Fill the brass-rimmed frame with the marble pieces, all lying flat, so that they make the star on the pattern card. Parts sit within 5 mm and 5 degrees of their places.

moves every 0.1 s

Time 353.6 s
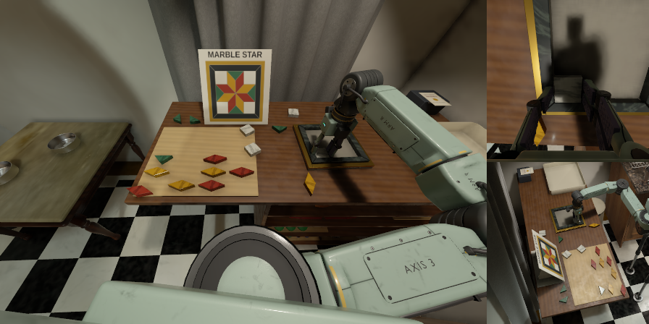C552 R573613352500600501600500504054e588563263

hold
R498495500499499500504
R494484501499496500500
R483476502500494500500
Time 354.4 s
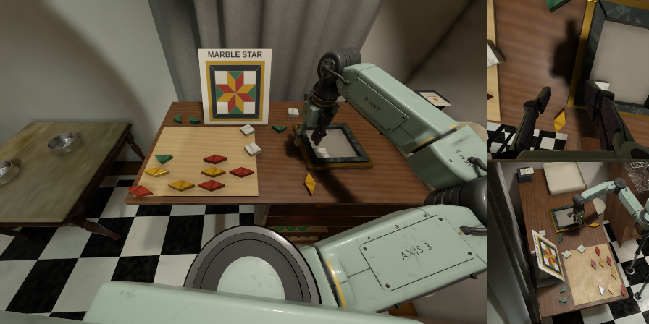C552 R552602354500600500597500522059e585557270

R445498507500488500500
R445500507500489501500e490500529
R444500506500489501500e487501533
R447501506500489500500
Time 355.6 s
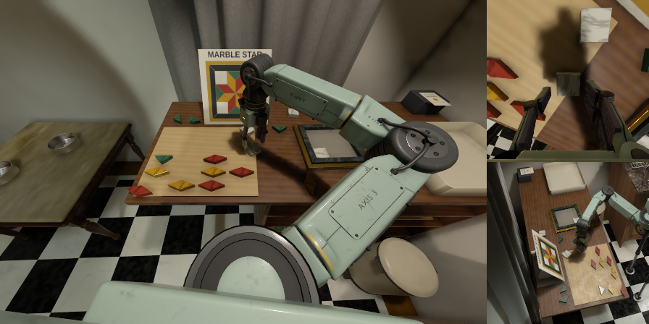C552 R507608359500600500585500553059e573557298

R501501500
hold
hold
R500508500
R500515500500501500500
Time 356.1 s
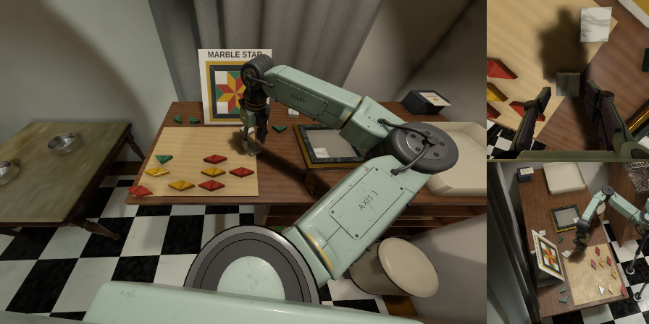C552 R508609359500600500585500553059e573558297

R501516500
R500513500
R500509500
R500505500
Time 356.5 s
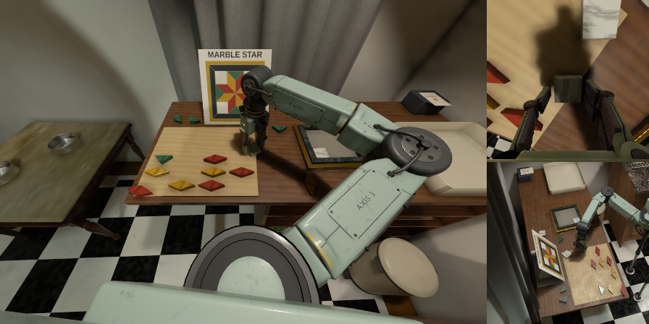C552 R508615359500600500585500552059e573561297

R500502500
hold
R500500500500500500460
R500500500500500500460
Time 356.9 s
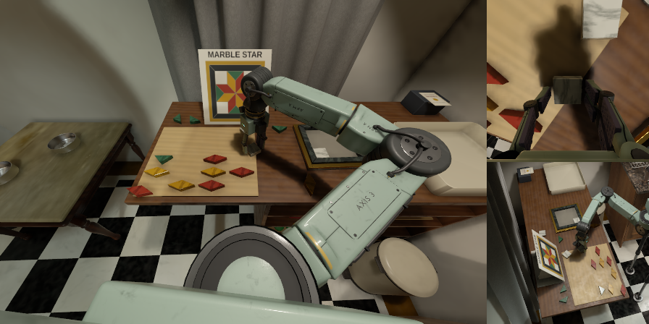C552 R508616359500600500585500552058e574561297

R500500500500500500460
R500500500500500500460
R500500500500500500460
R500500500500500500490
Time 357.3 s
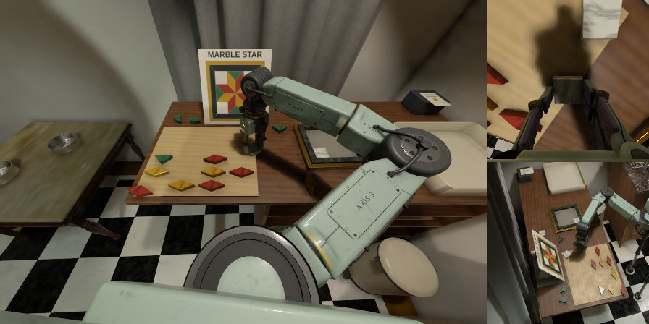C552 R508616359500600500585500552049e574561297

R500499500500500500490
R500494500500500500490
R500488500
R500485500
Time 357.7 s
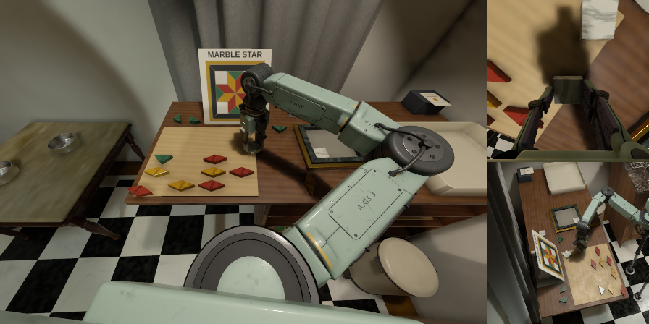C552 R508612359500600500585500552049e573560297

R500485500
R500488500
R500493500
R500497500
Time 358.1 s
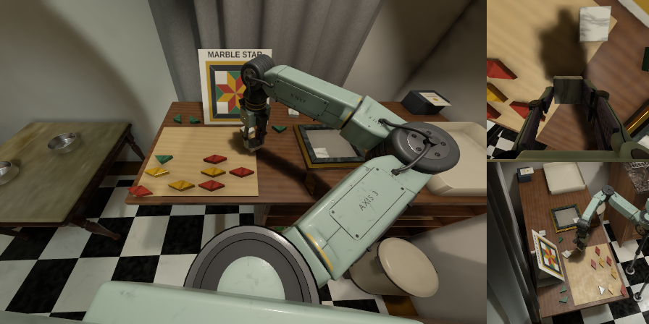C552 R508608359500600500585500552049e573557297

hold
hold
hold
R507491502500502500500
R515482505500505500500
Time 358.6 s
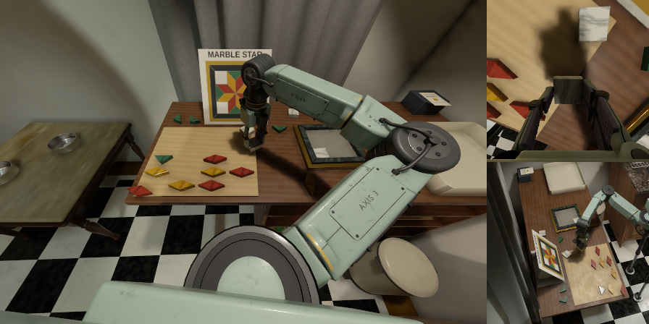C552 R509607359500600500586500552049e573556297

R529482510500508500500
R541488515500510500500
R550493518500511500500
R550497518500511499500
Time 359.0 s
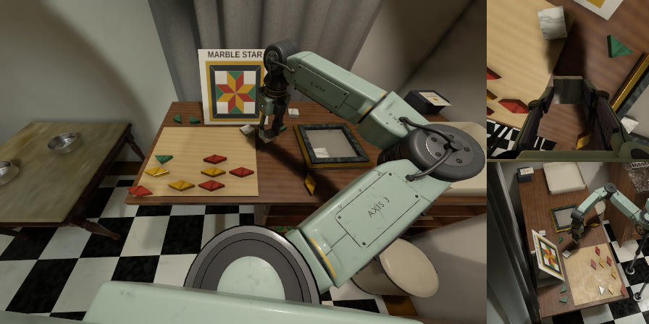C552 R525601365499600500592501539049e576554292

R552499519500511499500
R552500519500511499500
R552501518501511499500
R552500519501511499500
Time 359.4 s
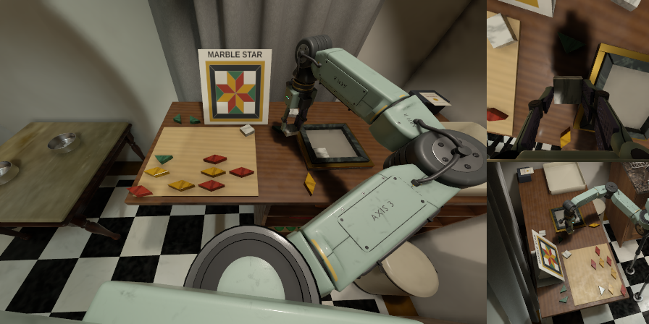C552 R547601373500600499597500524049e577555289

R551501519501511500500
R549502518500511500500
R542507515500509499500
R531511511501507499500
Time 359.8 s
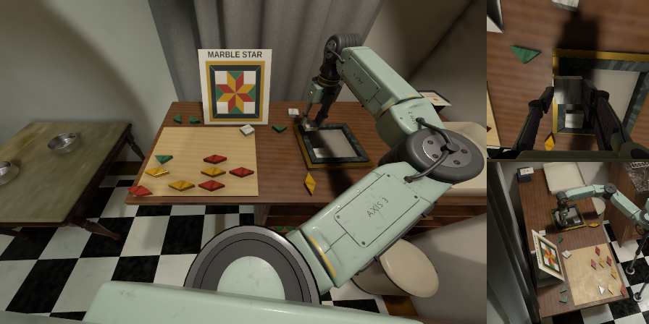C552 R568603380499600499600501508049e576556292

R516513507501504499500
R506512503
R500509501
R499506500
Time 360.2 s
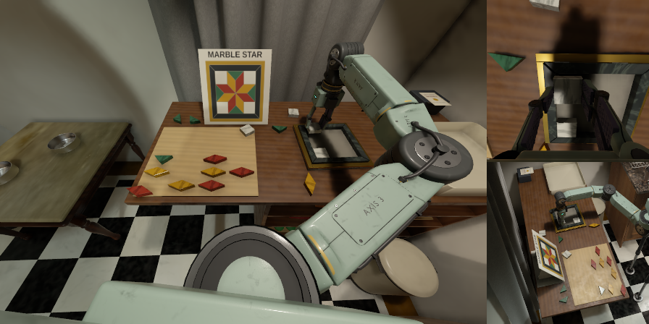C552 R572607382500600500600500505049e576559293

hold
hold
hold
R500502500500501500500
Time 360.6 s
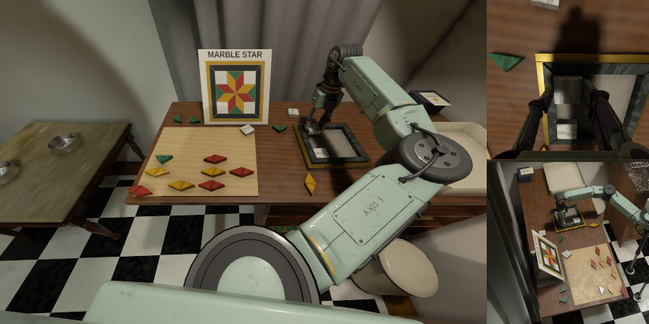C552 R572608382500600500600500504049e576559293

R500504500
R500506500
R500505500
R499507501
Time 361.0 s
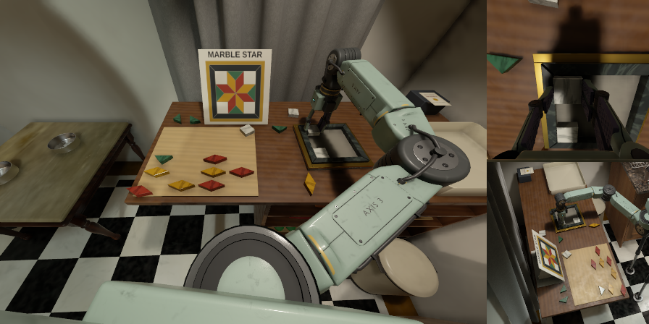C552 R572611382500600500600500504049e577560293

R498507502
R498506501
R500504500
hold
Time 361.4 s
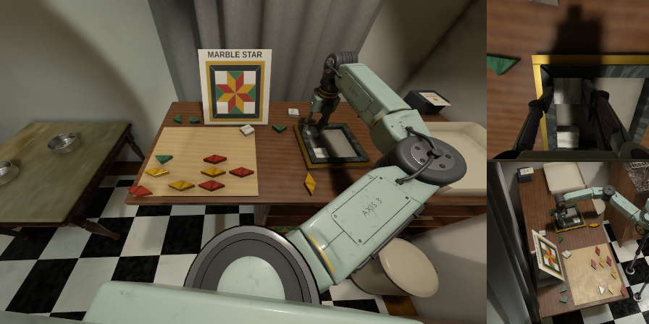C552 R572613382500600500600500504049e577561293

hold
R500501500500500500515
R500501500500500500506
hold
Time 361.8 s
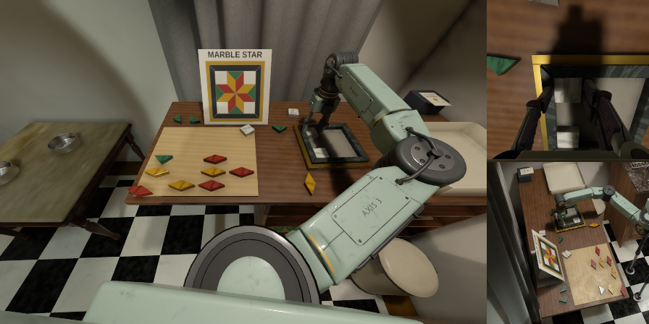C552 R572613382499600500600501504055e577562293

hold
R499499500500500499504
R497490501500498499500
R492480501500496500500
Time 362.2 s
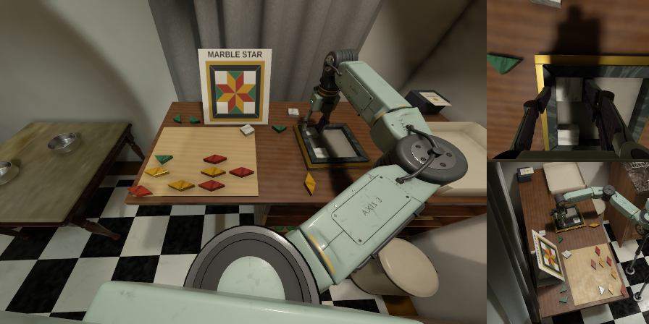C552 R571610383500600500600500506059e576561293

R480476501500493500500e495491506
R467478502500491500500e494493507
R456485504500490500500
R450491504500489500500
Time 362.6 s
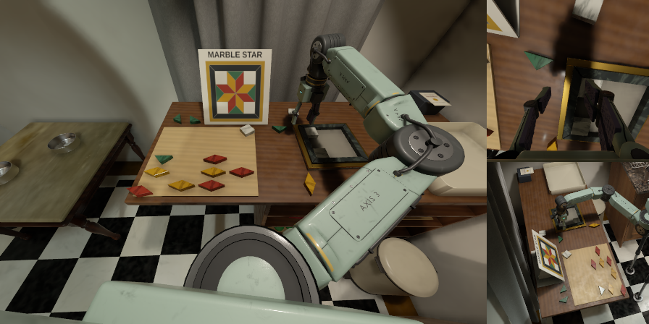C552 R555602384500600500598500519059e574557296

R450496504500489500500
R450498504500490500500
R449500504499490501500
R449500504499489501500
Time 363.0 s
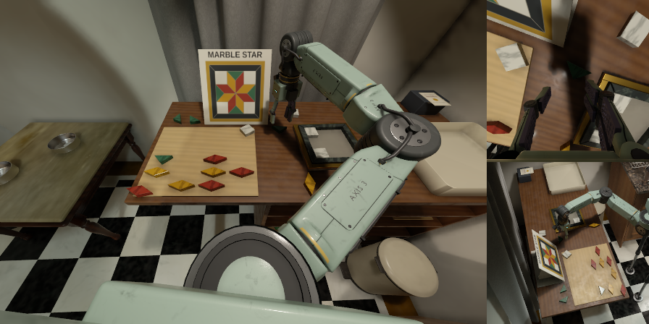C552 R534602386500600500594500534059e569556303

R450500504500489501500
R450500504500490500500
R453501504500490500500
R454503504500490500500
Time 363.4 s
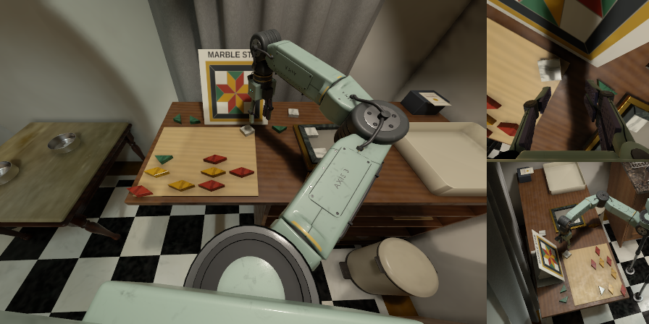C552 R512602387500600500587500549059e561555311

R464508503500492501500
R473512502500494501500
R486513501
R495510500501499500500
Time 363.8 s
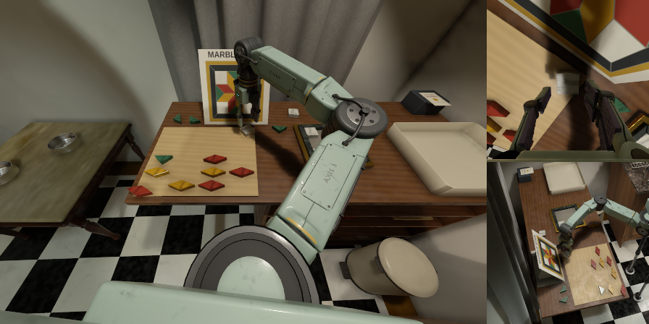C552 R503607388500600500584500555059e555557316

R500507500
R501504500
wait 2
R500500500
hold
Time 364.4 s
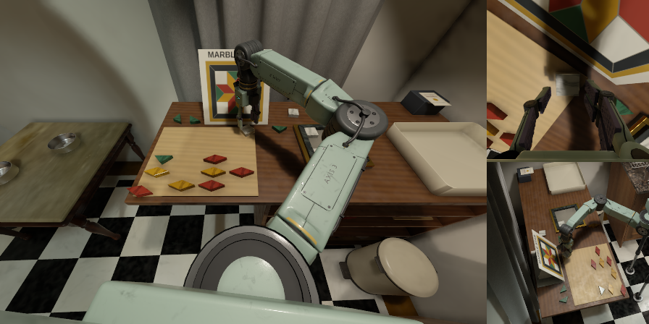C552 R503608388500600500584500555059e556558316

R500502500
R500508500
R500514501
R500516501
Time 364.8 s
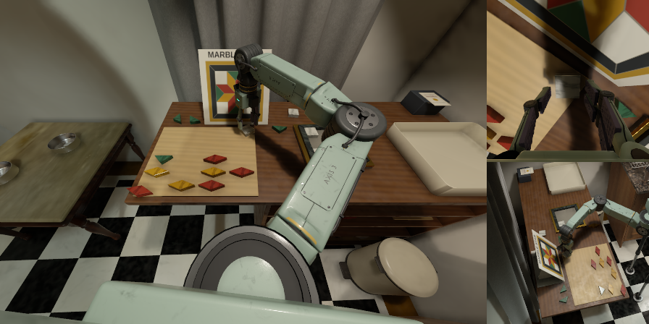C552 R503611388500600500584500555059e556560316

R500513500
R500509499
R500505500
hold
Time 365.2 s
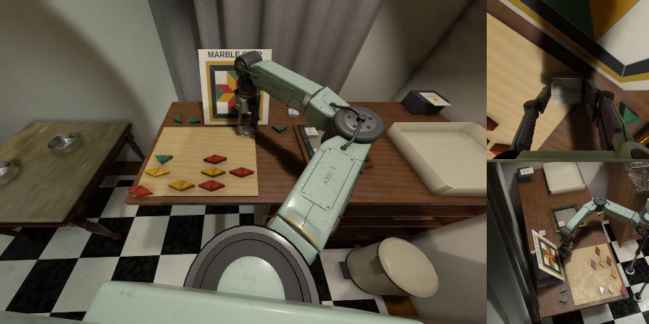C552 R503616388500600500584500555059e557562316

hold
R500500500500500500460
R500500500500500500460
R500500500500500500460
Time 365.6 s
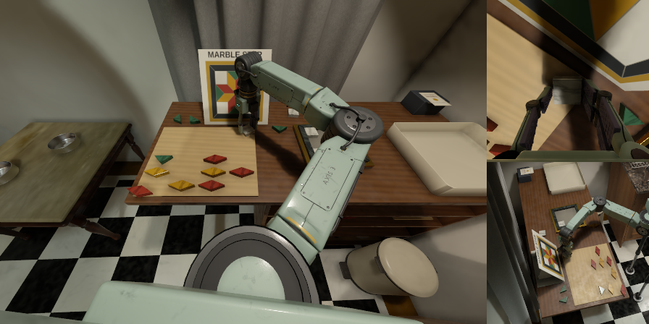C552 R503616388500600500584500555051e557562316

R500500500500500500460
R500500500500500500460
R500500500500500500490
R500499500500500500490
